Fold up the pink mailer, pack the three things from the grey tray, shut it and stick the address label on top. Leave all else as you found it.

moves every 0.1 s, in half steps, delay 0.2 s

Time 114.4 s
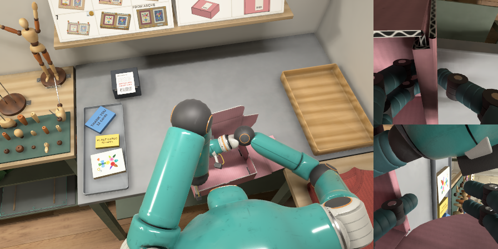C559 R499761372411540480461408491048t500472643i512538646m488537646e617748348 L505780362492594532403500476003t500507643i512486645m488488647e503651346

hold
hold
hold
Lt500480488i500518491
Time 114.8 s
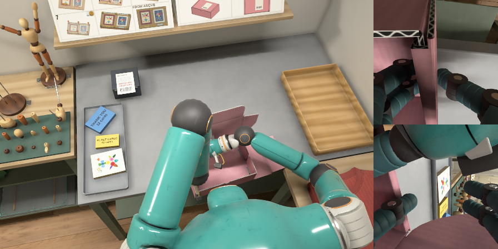C559 R499761372411540480461408490049t500472643i512538646m488537646e617748348 L505780362492594532403500476003t500507642i512486646m488488647e503651346

hold
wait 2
R500524500
R500506500
R502484500
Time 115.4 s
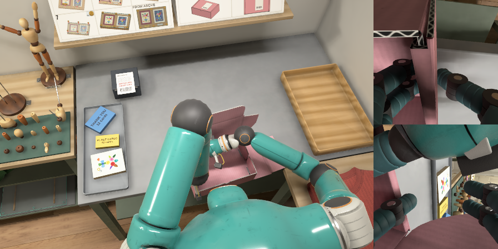C559 R499761372411540480461409490049t500471643i512538646m488537646e617748348 L505780362492594532403500476003t500507642i512486646m488488647e504651346

R512468500502500500500
R540468503508500503500t500471495 L494498499
R564474503512498504500t500483496 L488498498500500502500
R573480502515498507500t500514502 L478500498500502500500t500483491i500517493m500523488
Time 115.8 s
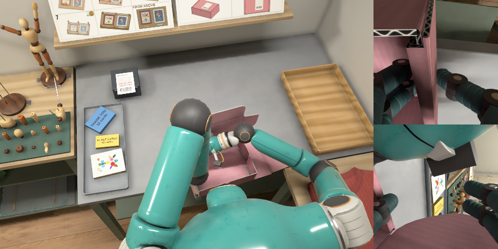C559 R499755372411541480461409490075t500445645i512538646m488537646e617746350 L505780362493594532403501477003t500507642i512485646m488487647e504651346

R577484503517498507500t500529504 L468502499500504500500t500488495i500512495m500519491e453504516
R579490503517498507500t500528503 L460504497500504500500e425508524
R581490503519498507500t500517501 L454502496500506500500e407510525
R581492503517498507500t500508500 L452504496498506500500e397512521
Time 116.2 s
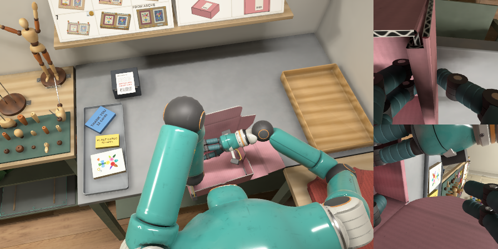C559 R514750373409539484465409479076t500444644i512538646m488537646e631744345 L501780362493594532402500478003t500507642i512485646m488487647e498651348

R576490505517498507500 L450502496498504500500e398514514
R560492504513498506500 L450500498500504500500t500484492i500515494m500521490e400514506
R540498501507500505500 L450504496500506500500t500482490i500517492m500523488e401518500
R520502499499502504500 L452504498500506500500t500480488i500519491m500525487e402516492
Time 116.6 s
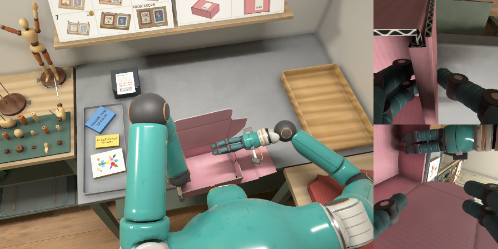C559 R532747374407536488470411466060t500461645i512538646m488537646e644741336 L490780361494594532402500482004t500508643i512486646m488488647e476653351

R511510498489506504500 L450502498500504500500e405514484
R507518495476514508500 L450502496500504500500t500480489e408514479
R509524493468520511500 L450502496500506500500e411514473
R510528491464522512500 L452502498500506500500t500483491i500517492m500523488e418514468
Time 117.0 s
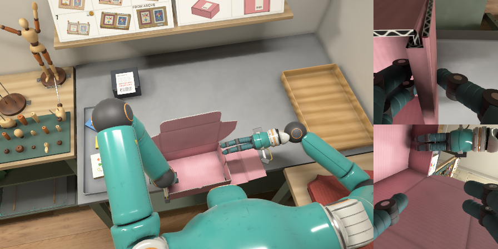C559 R538747374406532490473410466059t500461645i512538646m488537646e647741330 L479780361495594533401500486003t500507642i512486646m488488647e455656349

R510530491462524512500 L454504498500504500500t500488495i500513495m500519491e424512467
R511530492462524512500 L458502499500504500500e437510467
R512528490461524514500 L464502498500504500500e448508469
R512526490459524514500 L474500498t500487494e463506476
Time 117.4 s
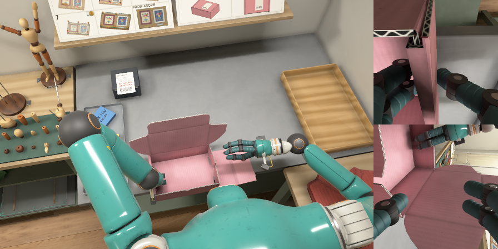C559 R540752373403523499477403495059t500461645i512538646m488537646e649746320 L468780360497594533401500490003t500507643i512485646m488488647e437658342

R510526489464524512500 L484500499500502500500e478504484
R507518493476514508500 Le491502494
L498502500
hold
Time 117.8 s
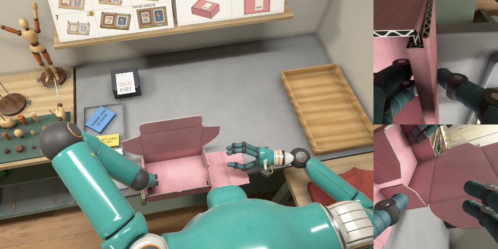C559 R542757371402515511488404527059t500461645i512538646m488537646e650749309 L462780360497594533400500492004t500508643i512485646m488488647e428659336

hold
hold
hold
hold
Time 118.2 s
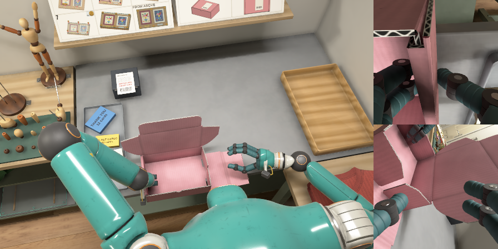C559 R543758371402514512490405531059t500461645i512538646m488537646e650749308 L462780360497594533400500492004t500508643i512485646m488488647e428660336

L500502498
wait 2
R500504498491506503500 Lt500490496i500510496m500514494
R503508496483514505500 L500498500t500497499i500503499m500505498
R503510494472520510500 L500486500498500500500t500501500i500499500m500499500e497488491
R505512493464524512500e508496467 L500470502496500497500t500502500i500498500m500498500e489474480
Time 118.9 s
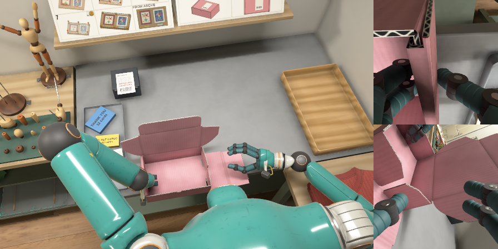C559 R543758371402514513491406533059t500461645i512538646m488537646e650749307 L462780359497594533400500492004t500508643i512485646m488488647e428660336

R506512491461526514500e511494467 L499446504493498491500t500503500i500497500m500497500e477454456
R506514491461526514500e511492469 L501432504488496484500t500504500i500496500m500497500e468444438
R505512493465522513500e510490477 L509436508486494477500t500515501i500488500m500488499e471452441
R505510495470520511500e512488488 L514450511486494475500t500520501i500485500m500484499e479470454
